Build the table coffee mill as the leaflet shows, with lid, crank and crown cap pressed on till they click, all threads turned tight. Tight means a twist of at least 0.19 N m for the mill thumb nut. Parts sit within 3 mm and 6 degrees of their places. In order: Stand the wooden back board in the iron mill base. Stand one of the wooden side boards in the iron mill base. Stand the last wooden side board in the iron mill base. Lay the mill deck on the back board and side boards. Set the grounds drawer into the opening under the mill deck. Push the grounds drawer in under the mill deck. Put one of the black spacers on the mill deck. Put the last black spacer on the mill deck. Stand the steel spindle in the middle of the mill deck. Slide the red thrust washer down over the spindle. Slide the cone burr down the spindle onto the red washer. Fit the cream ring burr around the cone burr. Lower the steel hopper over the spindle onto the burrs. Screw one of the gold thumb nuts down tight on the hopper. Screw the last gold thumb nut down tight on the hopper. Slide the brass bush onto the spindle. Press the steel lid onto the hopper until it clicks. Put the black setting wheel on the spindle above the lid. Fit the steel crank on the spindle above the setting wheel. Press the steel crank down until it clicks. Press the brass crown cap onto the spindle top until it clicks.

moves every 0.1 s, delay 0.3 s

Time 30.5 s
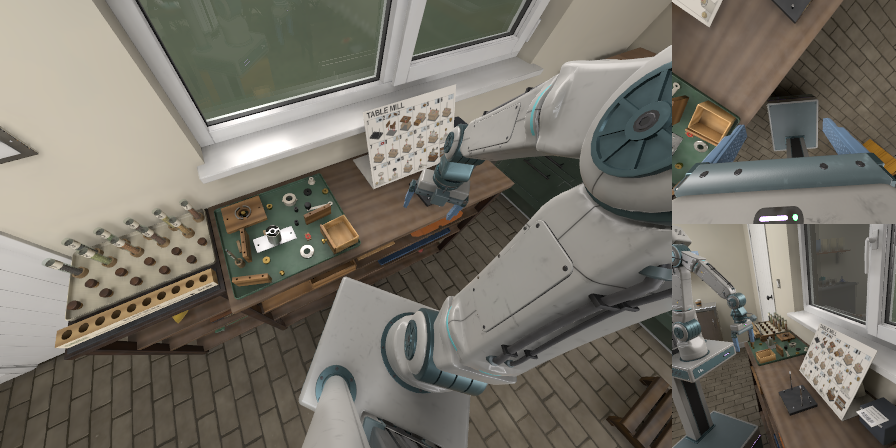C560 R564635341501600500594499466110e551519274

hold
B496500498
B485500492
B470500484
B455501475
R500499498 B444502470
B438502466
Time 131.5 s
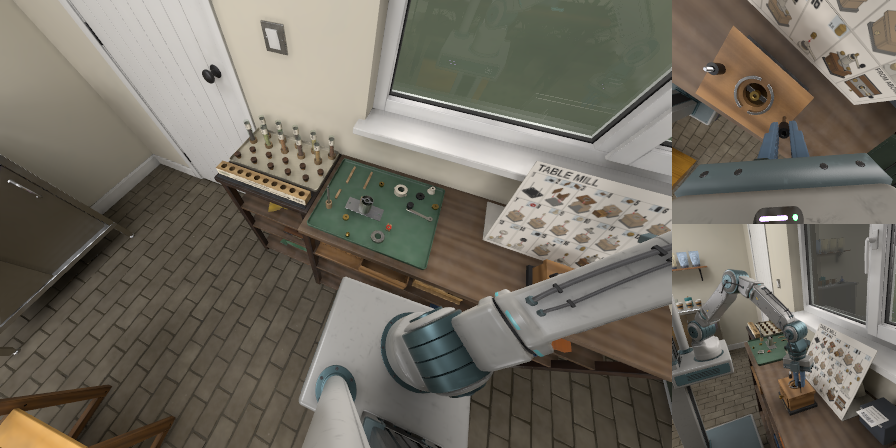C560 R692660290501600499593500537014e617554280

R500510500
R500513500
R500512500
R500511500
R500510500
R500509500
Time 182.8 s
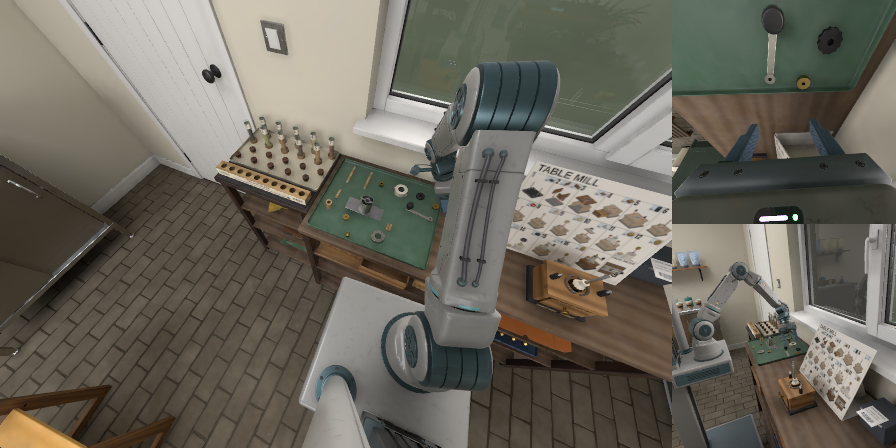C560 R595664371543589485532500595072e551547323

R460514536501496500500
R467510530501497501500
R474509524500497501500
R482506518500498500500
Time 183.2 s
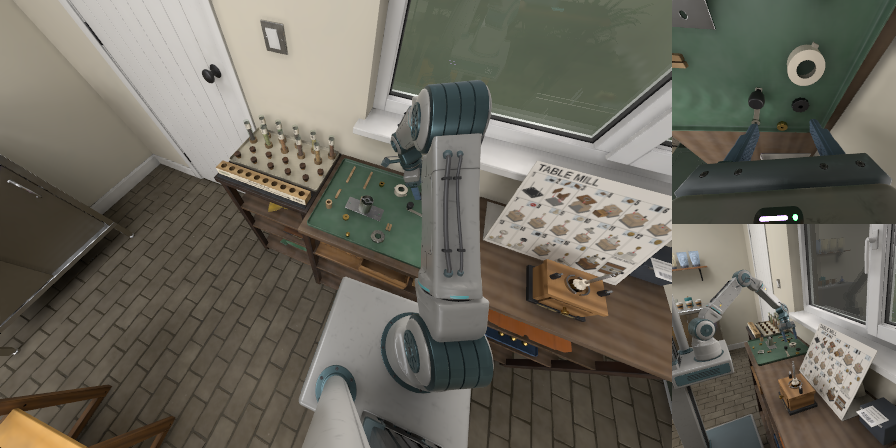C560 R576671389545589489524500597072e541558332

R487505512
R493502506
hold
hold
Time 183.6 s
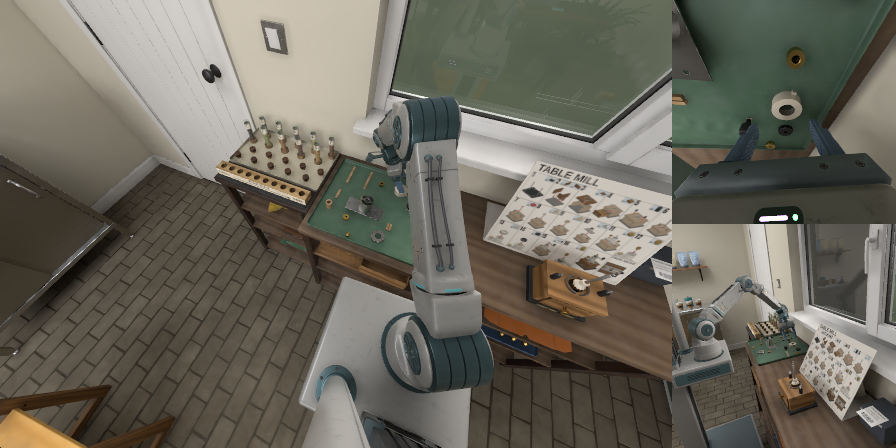C560 R564674399544589490521500598072e537566336

hold
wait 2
R503506499
R507513498
R510519498
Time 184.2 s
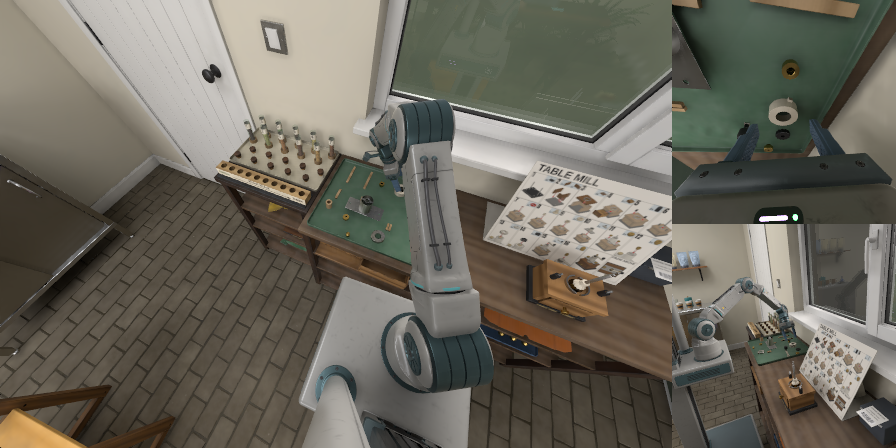C560 R562675401545589491521500598072e536567337

R511520498
R509517498
R506513498
R503506500
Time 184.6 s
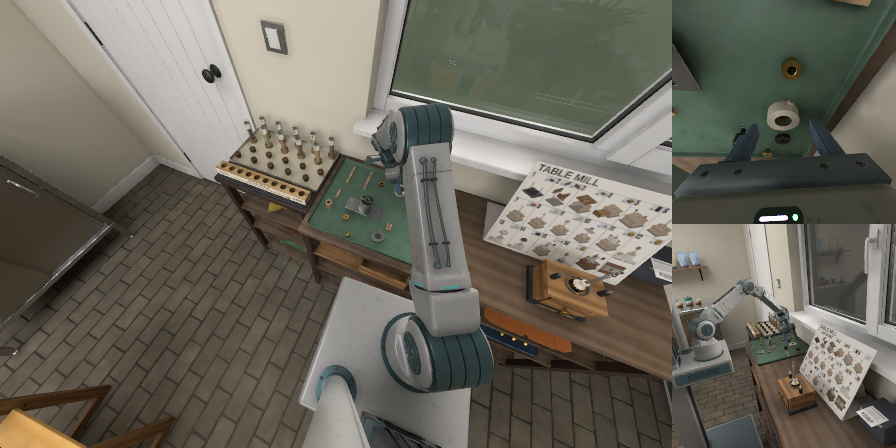C560 R565680400544589491521500598072e537569338

hold
R500500500
hold
hold
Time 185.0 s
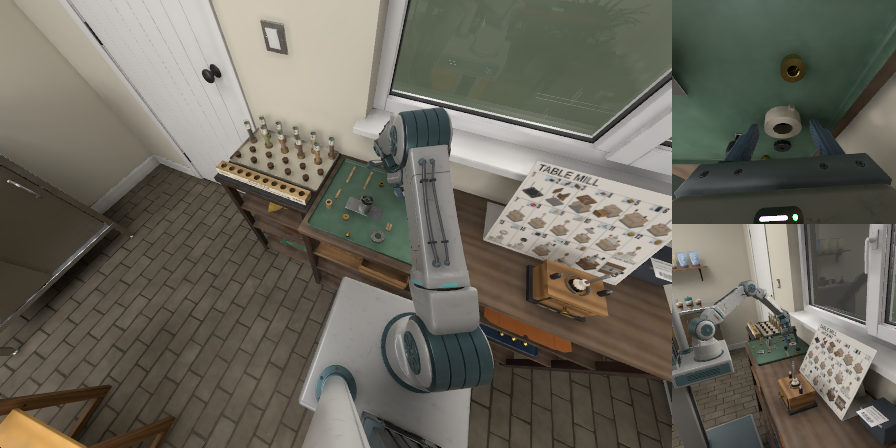C560 R568685400545589491521500598072e538573340

hold
R500500500500500500460
R500500500500500500460
R500500500500500500460
R500500500500500500490
R501495499500500500490
R502487497500501500490
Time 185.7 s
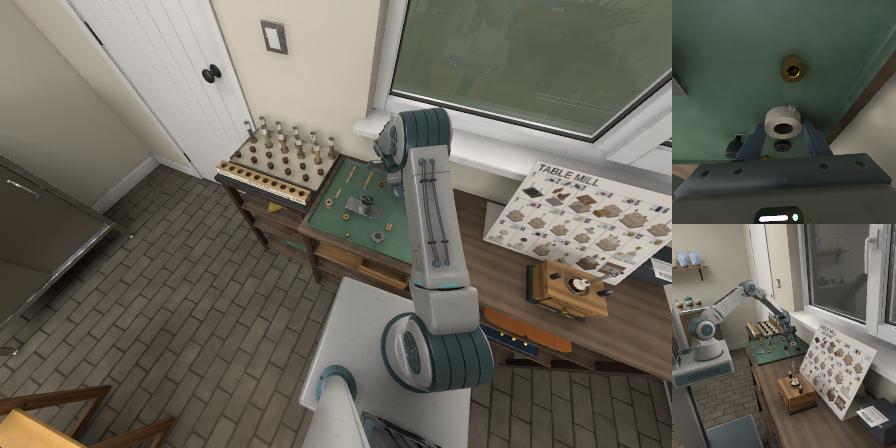C560 R567685400544589491521500598051e538573340

R505476492500502500500
R509466483500505500500
R513456474500507500500
R517448467500510500500
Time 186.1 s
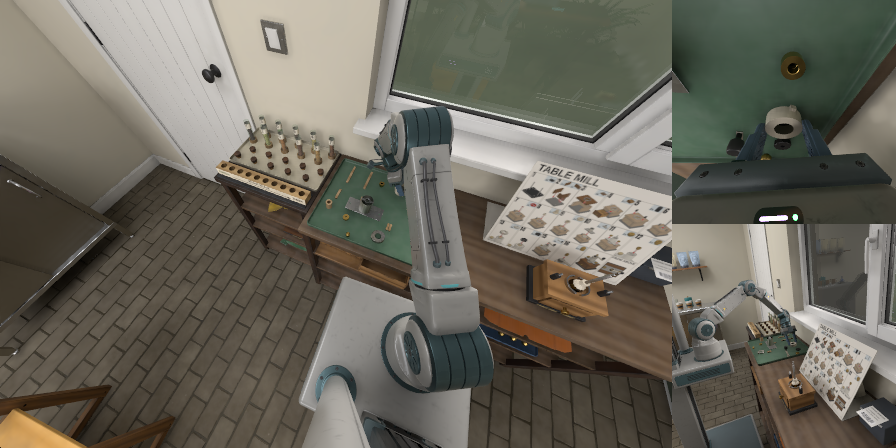C560 R568683399544589490521500598051e538571339

R518444464500512500500
R519443463499513500500
R520443463499514500500
R522445461499516500500
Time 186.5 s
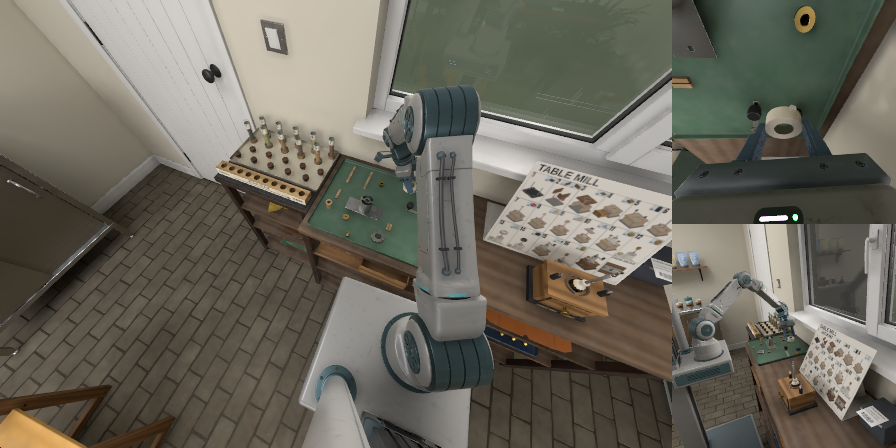C560 R572667390544589487529499596051e541556331

R526451458500517500500
R534461455499518500500
R542473453499518501500e513481474
R547486452499518500500
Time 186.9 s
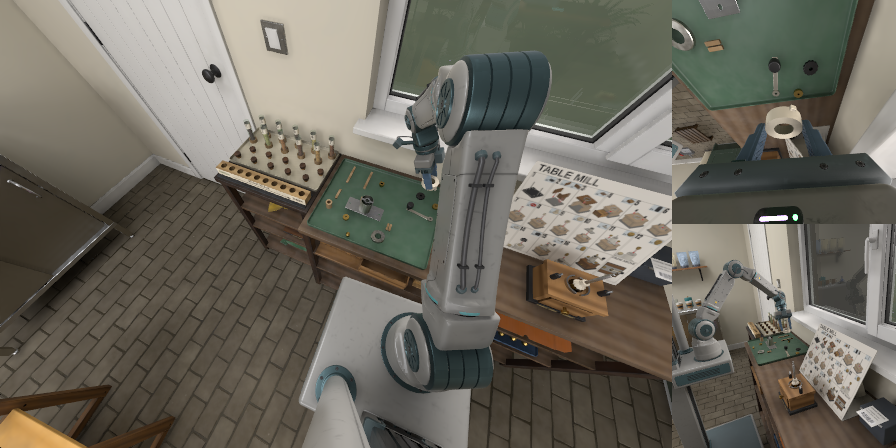C560 R581644375540589479547500588051e545540316

R549494452500518500500
R551499453500518500500
R552499454500517500500
R551500454499516500500
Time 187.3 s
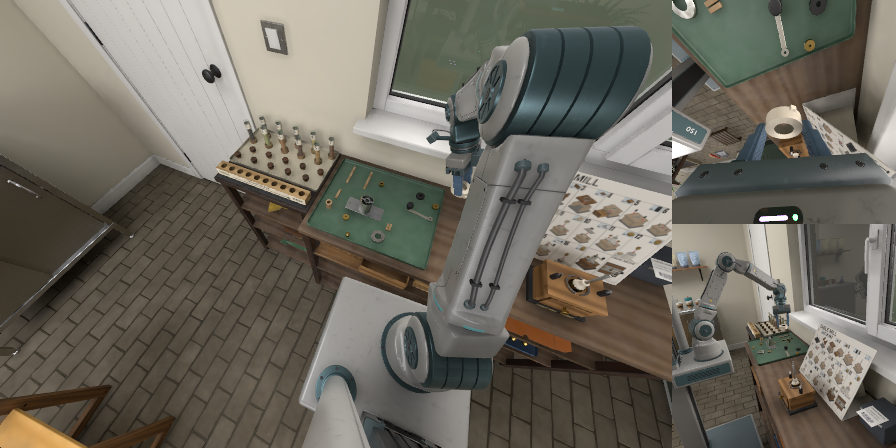C560 R596632357533589470567500574051e551532305

R550500453500516500500
R550500453500516500500
R551500455500516499500
R552499457500515499500
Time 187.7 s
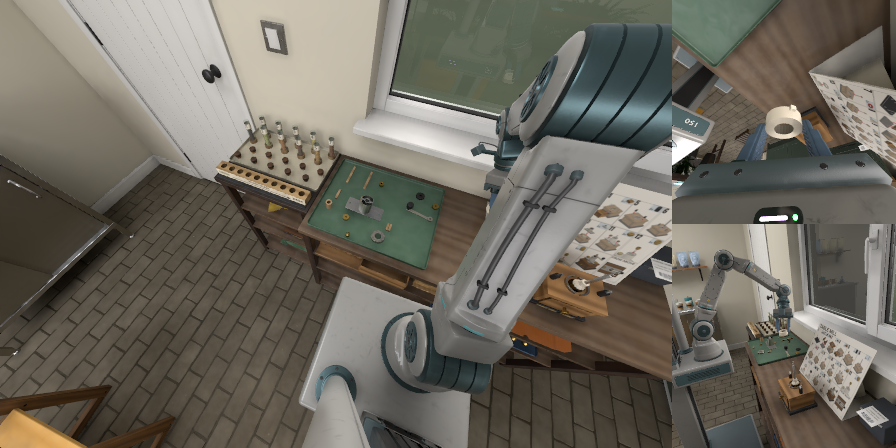C560 R617632338525589462583500556051e559530300

R554500460500514499500
R557499464500513500500
R556500470500512500500
R553500478500510500500
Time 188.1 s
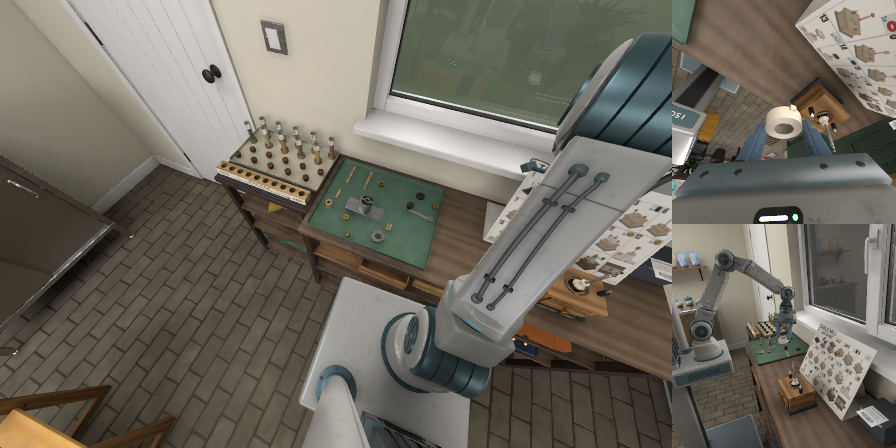C560 R638632319516589458593500536051e569531299

R546500484500508499500
R538499489500506499500
R529499492500504499500
R520500494500502500500
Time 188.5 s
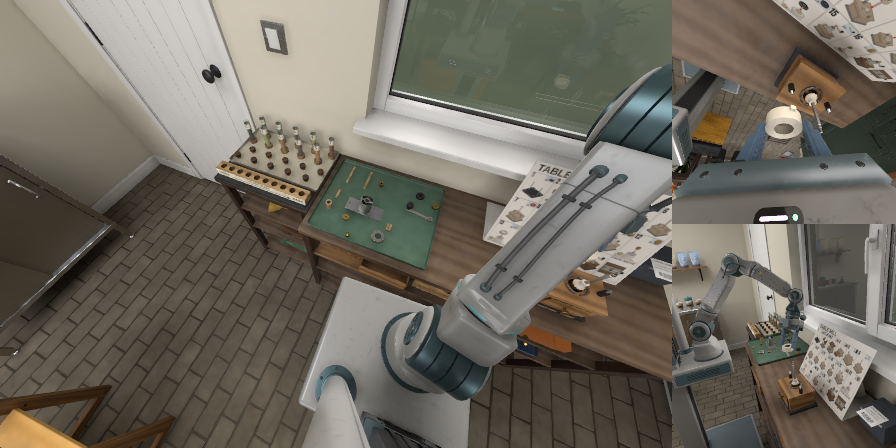C560 R660632307508589456598501520051e584538300

R512500496
R505500499500501500500
hold
hold
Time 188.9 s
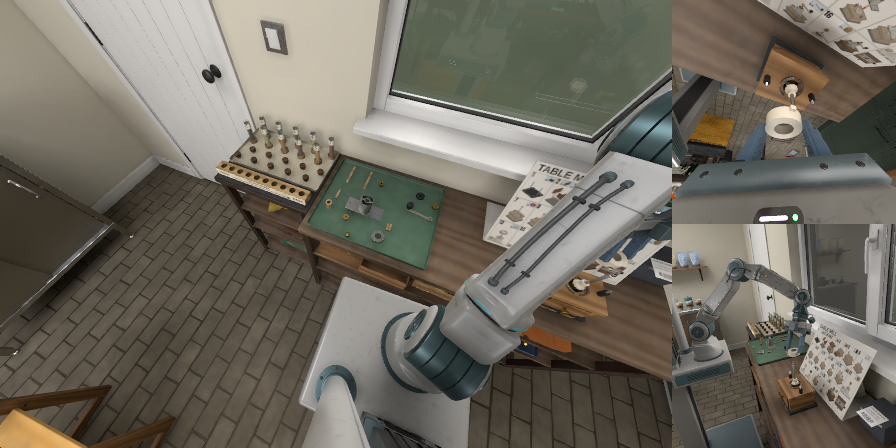C560 R673632303506589455599500513051e593544301

hold
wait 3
R503500495
R506501489
R508502484
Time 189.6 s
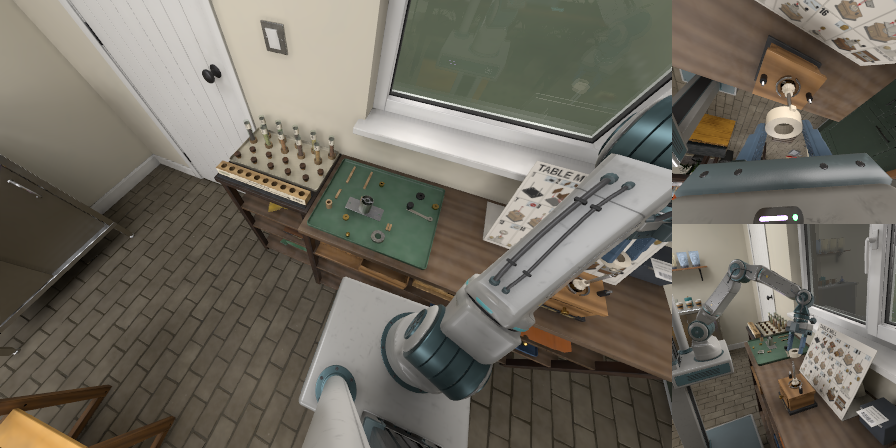C560 R674632303505589455599500512051e594545301

R508503483
R507502486499500499500
R505502490e502502502
R503505495
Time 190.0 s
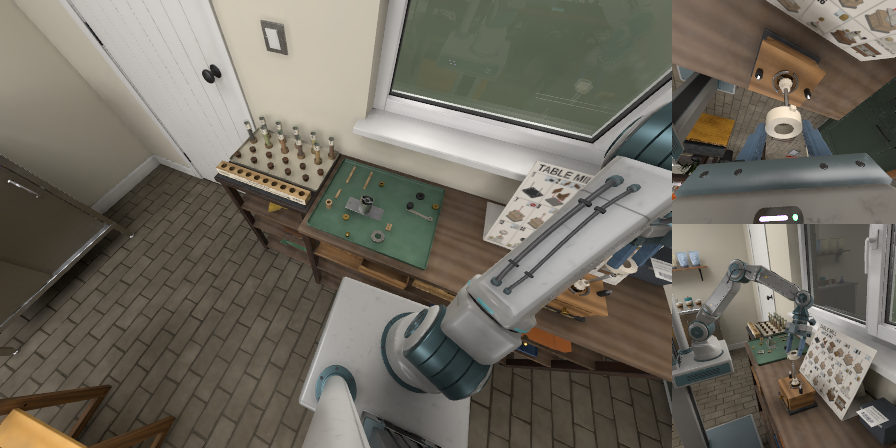C560 R677633298505589455599500512051e596545300

R501509499
R500516500
R500522500
R500527500
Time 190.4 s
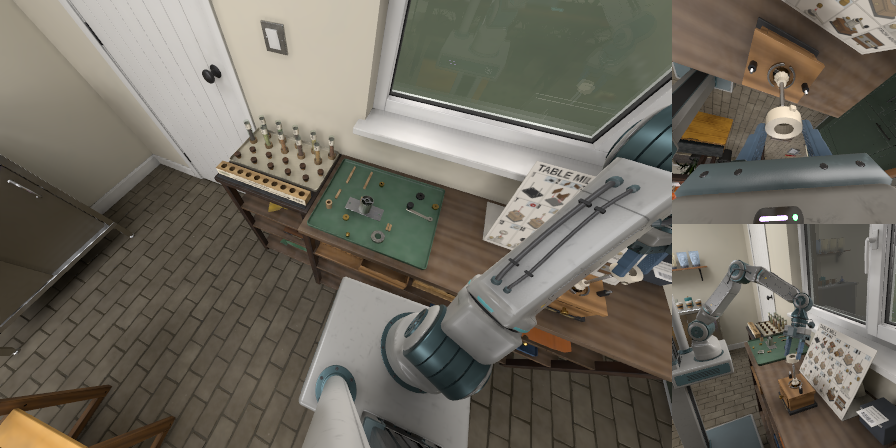C560 R679635294506589454599500512051e597546300

R500530500
R500530500
R500530500
R500529500
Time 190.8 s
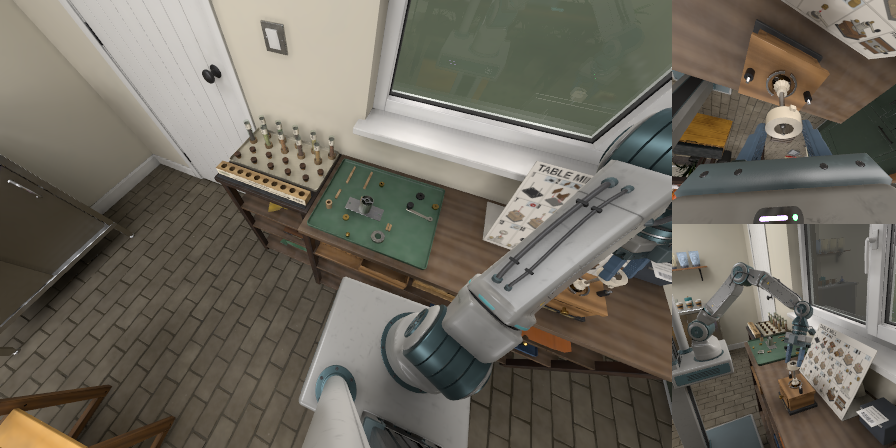C560 R678644295506589454599500512051e599549302

R500527500
R500522500
R500515500
R499508500
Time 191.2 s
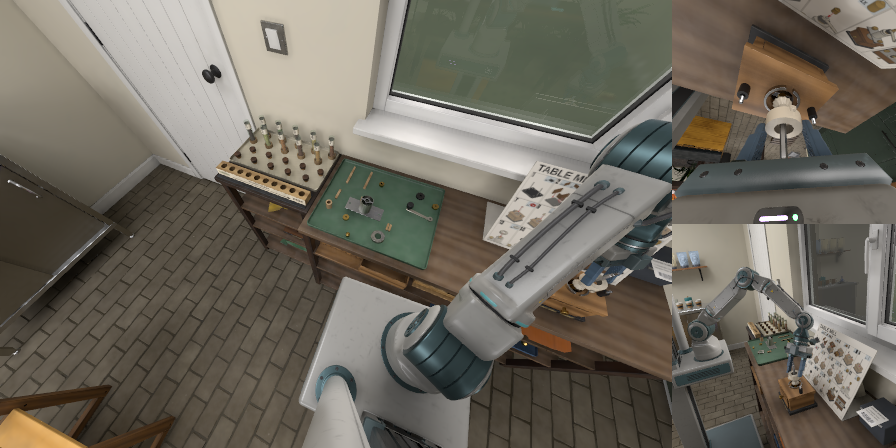C560 R678655295506589454599500512051e603554304

hold
hold
hold
hold
